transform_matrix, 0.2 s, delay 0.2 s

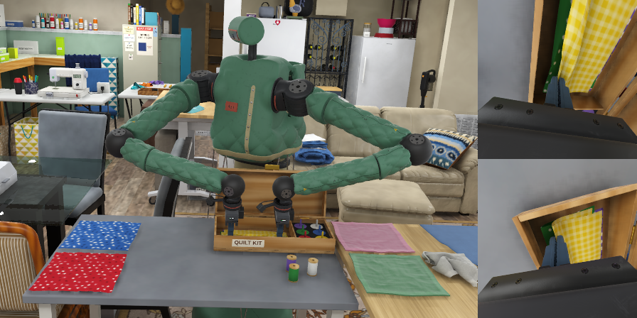R 536 162 54, -17 -9 -98, -87 -45 20, 2. L 452 329 54, -17 -9 -98, -88 -44 19, 2. Base. Camera 2055 880 836, -87 -40 -28, -43 90 5
right matrix: 0.454 -0.874 -0.173 0.536 -0.891 -0.445 -0.090 0.162 0.002 0.195 -0.981 0.054; gripper: 0.002
left matrix: 0.449 -0.877 -0.174 0.452 -0.894 -0.440 -0.085 0.329 -0.002 0.194 -0.981 0.054; gripper: 0.002
base: 0.000 0.000 0.000

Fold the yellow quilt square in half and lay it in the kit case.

right matrix: 0.454 -0.882 -0.124 0.541 -0.891 -0.449 -0.064 0.165 0.001 0.139 -0.990 0.054
left matrix: 0.454 -0.882 -0.127 0.457 -0.891 -0.450 -0.058 0.332 -0.005 0.139 -0.990 0.055
